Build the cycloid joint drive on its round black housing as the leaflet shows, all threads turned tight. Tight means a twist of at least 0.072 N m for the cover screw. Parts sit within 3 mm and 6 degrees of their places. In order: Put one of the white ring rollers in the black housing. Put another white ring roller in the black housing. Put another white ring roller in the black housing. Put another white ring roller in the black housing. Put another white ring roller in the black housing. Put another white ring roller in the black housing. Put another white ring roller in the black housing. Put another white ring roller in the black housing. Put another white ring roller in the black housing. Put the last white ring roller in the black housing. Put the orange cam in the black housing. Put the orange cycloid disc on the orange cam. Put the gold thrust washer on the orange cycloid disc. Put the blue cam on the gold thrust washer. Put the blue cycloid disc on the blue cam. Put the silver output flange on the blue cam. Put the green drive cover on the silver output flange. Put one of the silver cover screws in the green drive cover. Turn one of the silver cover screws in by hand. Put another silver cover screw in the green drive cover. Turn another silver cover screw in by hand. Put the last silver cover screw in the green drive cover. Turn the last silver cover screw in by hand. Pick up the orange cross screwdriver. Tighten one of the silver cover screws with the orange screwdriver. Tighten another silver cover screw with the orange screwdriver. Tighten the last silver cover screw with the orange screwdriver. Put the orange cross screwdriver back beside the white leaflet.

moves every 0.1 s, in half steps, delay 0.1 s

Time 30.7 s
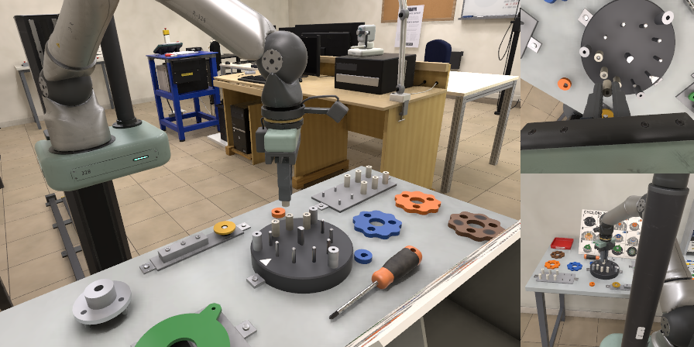C524 R504572382500600500483500401013e433473420

R479526469
R494536492
R499542499
R500542500
R500538500
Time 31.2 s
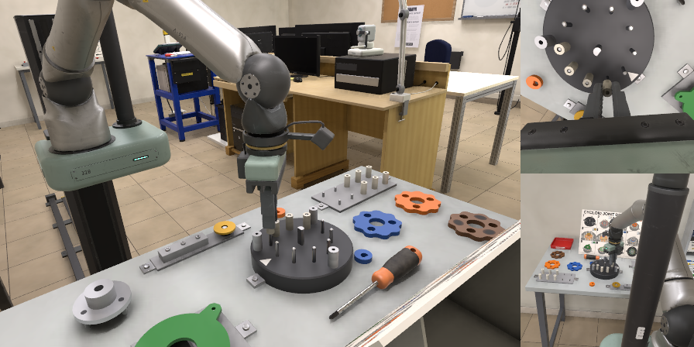C524 R500580375500600500483500401013e433476416

R500528500
hold
hold
R500502500500500500510
R500502500500500500507
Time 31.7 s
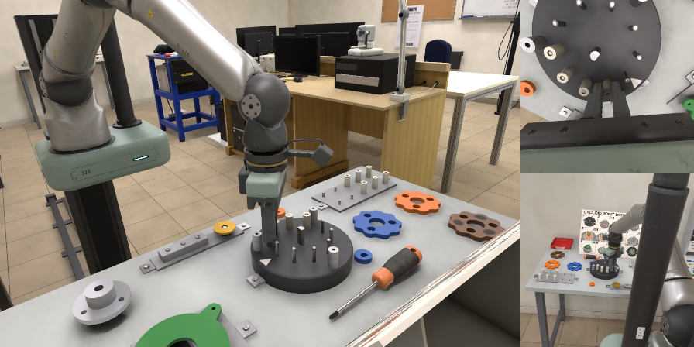C524 R500585375500600500483500401013e435479415

hold
hold
R501496501
R501476501
R506454506
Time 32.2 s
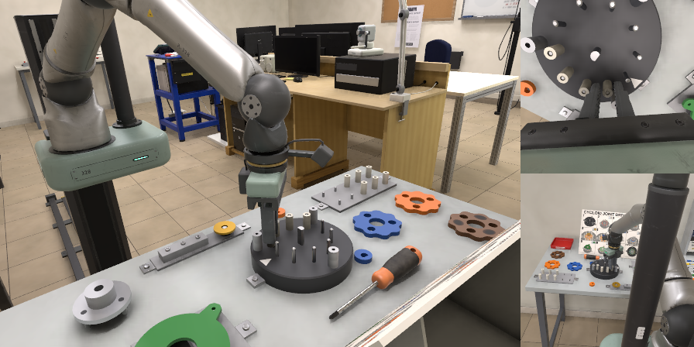C524 R500584375500600500483500401020e434478416

R529450530501502499500
R558462558501506499506
R575478575499508499500
R581492580499508499500
R583500584500508500500
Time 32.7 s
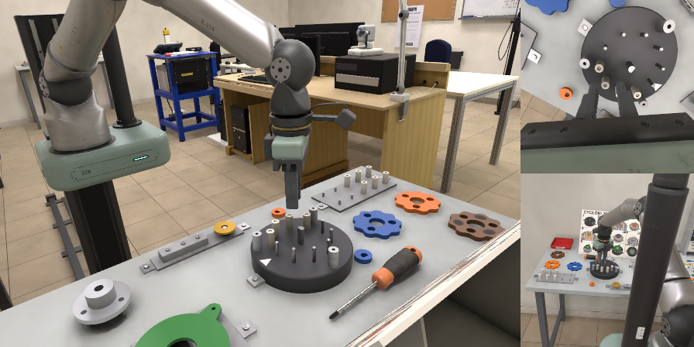C524 R516575391501600500478500402026e441477425

R583502584500508500500
R583500584500510497500
R583500584500510497500
R583500584500508497500
R583504584500508497500
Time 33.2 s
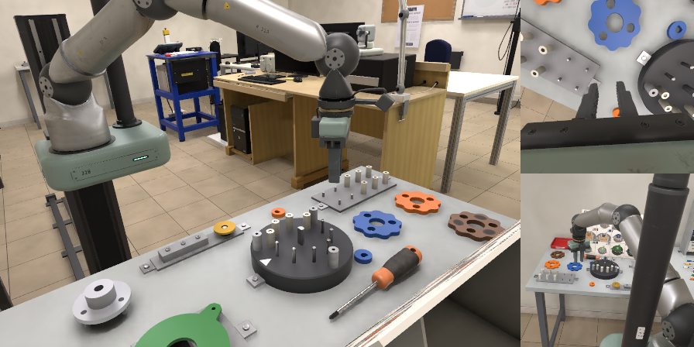C524 R538575414502600500470500405026e454487437

R581514580499508499500
R575528575499508499500
R551552551
R525570526
R510562507
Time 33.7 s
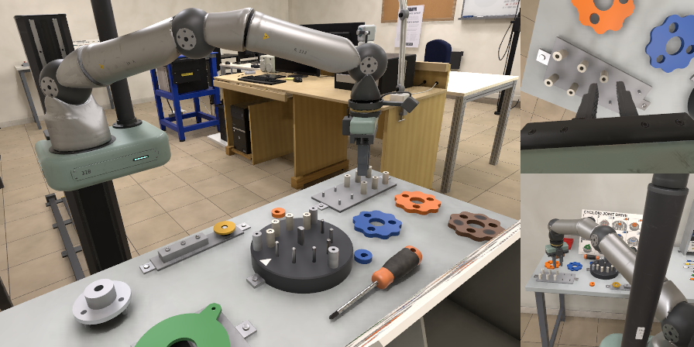C524 R554583430502600499465500406026e465504447

R504542501
R500520500
hold
hold
hold
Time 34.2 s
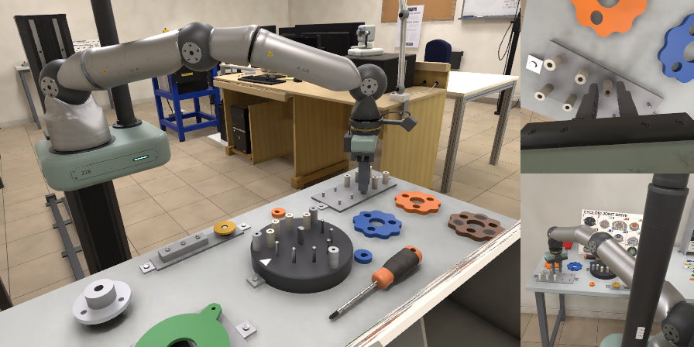C524 R555591431503600499465500406026e467511448

R499500499500502500474
hold
hold
hold
R500496500
R501474501
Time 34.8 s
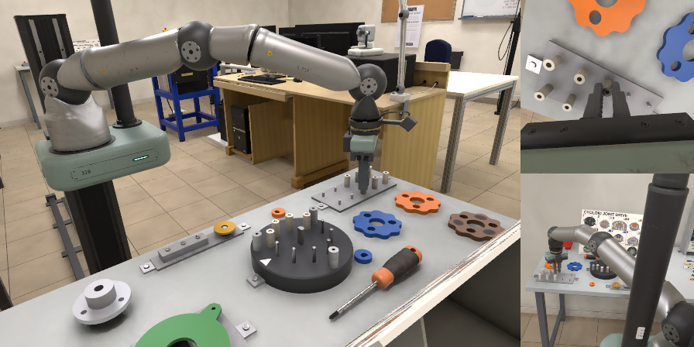C524 R555591431503600499464500407013e466511448

R499448499
R487422485
R472412465
R450436439
R432472418e451426445
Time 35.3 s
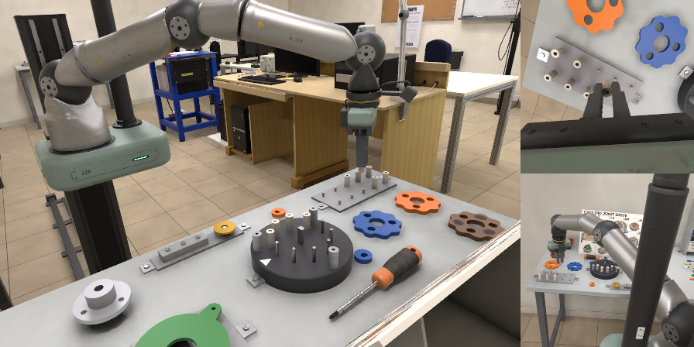C524 R549573423503600498464500407013e460495444

R424492408
R424498408
R423500410
R421500406
R421500406
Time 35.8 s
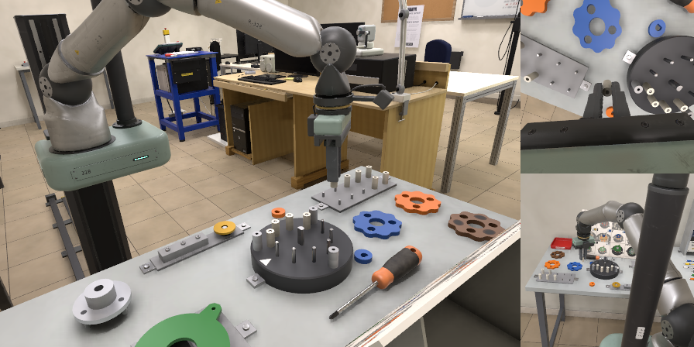C524 R530572401503600499464500407013e449483432

R423500407
R424498408
R426500410
R432504418
R443510432
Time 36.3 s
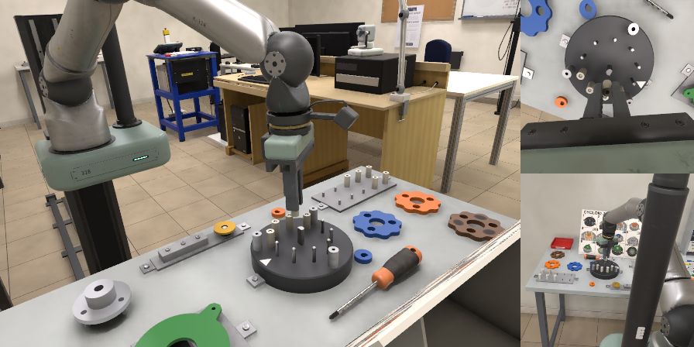C524 R509572375503600499464500407013e437477420

R467520460
R487532485
R497538497
R499542499
R500542500
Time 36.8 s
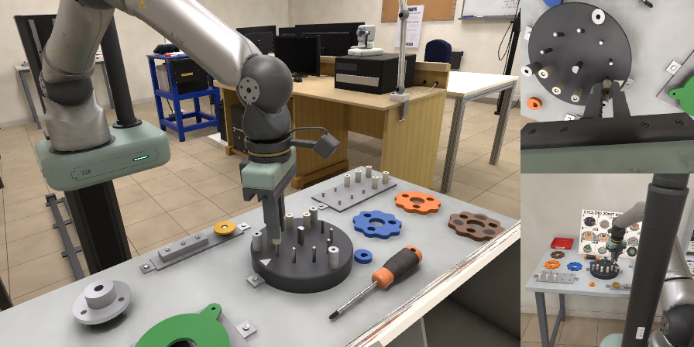C524 R502581368503600499464500407013e434481413

R500534500
R500518500
R500506500
hold
hold
R500502500500500500510
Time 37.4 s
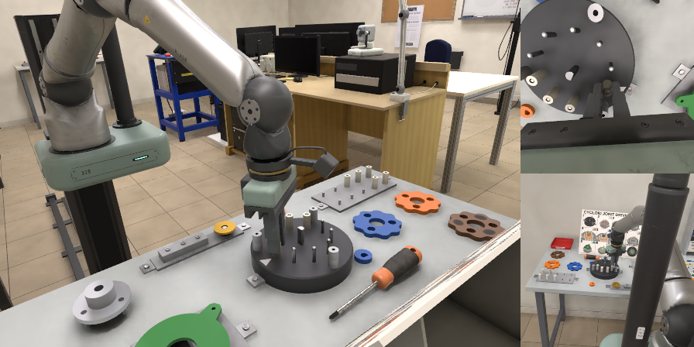C524 R502585368503600499464500407012e435483413

R500502500500500500508
hold
hold
R501484501
R501458501
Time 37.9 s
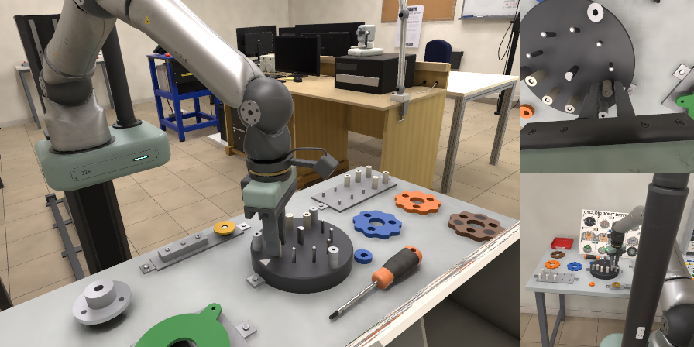C524 R502585368503600499464500407020e435482413

R513446524500504500500
R538456561500514500500
R557474593501520501506
R565490603501522501500
R566498605501524501500
